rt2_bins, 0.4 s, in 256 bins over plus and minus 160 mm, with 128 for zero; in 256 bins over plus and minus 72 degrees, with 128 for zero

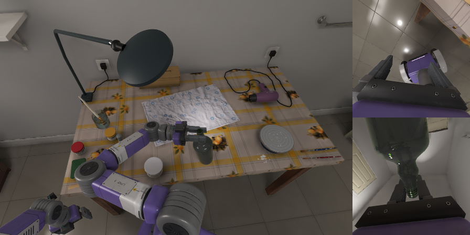R 71 -502 231, -96 -26 14, 26 -97 0, 30. L 423 -21 27, -1 -1 -100, -58 -82 1, 94. Camera 1 -69 897, 25 -56 -79, -91 -41 0

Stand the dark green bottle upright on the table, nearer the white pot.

0 128 128 125 128 128 128 255 128 128 128 128 128 128 0
